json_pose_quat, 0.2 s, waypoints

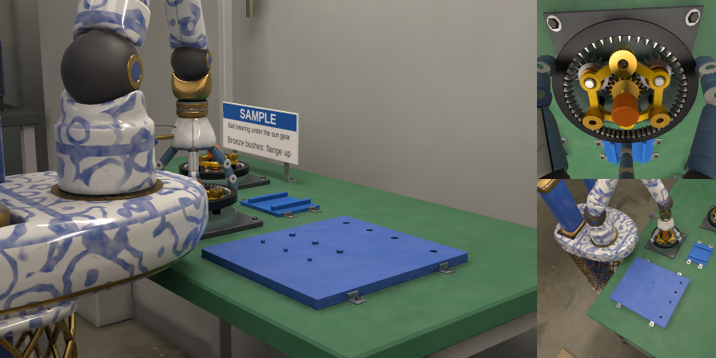R 342 192 880, -1 0 -100, 56 83 0, 142, tips 0 -90 142, 76 44 143, -76 44 142. Base. Camera -453 -967 1223, 63 74 -22, 76 -65 0
{"arm": {"position": [0.342, 0.192, 0.880], "rotation": [0.003, -0.294, -0.956, -0.001], "gripper": 0.142, "thumb": [0.000, -0.090, 0.142], "index": [0.076, 0.044, 0.143], "middle": [-0.076, 0.044, 0.142]}, "base": [0.000, 0.000, 0.000]}

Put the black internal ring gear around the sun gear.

{"arm": {"position": [0.342, 0.192, 0.871], "rotation": [-0.001, -0.288, -0.958, 0.001], "thumb": [0.000, -0.068, 0.149], "index": [0.051, 0.028, 0.151], "middle": [-0.052, 0.028, 0.150]}, "base": [0.001, 0.000, 0.000]}
